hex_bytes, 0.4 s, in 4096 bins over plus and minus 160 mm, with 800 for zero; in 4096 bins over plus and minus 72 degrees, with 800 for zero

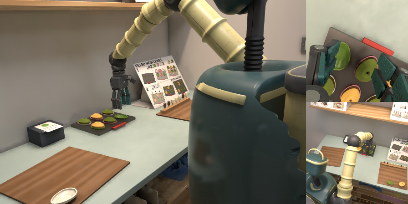R -180 404 1319, 0 100 1, -48 1 -88, 66. Base. Camera 514, -1 29 96, 100 5 0

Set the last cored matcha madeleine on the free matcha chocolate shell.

C554E27E77FC80060B687800800800
